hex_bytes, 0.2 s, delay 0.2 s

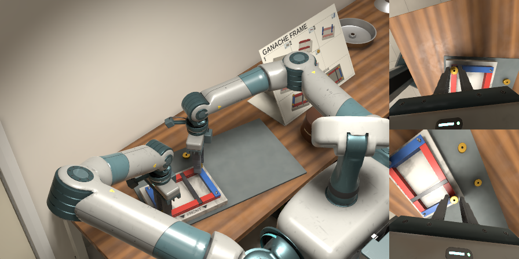R -32 1348 1177, 0 100 0, 18 0 98, 35. L -138 1347 988, 0 100 0, -61 0 79, 25. Base. Camera 1413, -2 71 70, 100 3 0

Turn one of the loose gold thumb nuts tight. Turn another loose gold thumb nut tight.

7FA7FB80080280C7FFD95800800800800800800DA4800800800
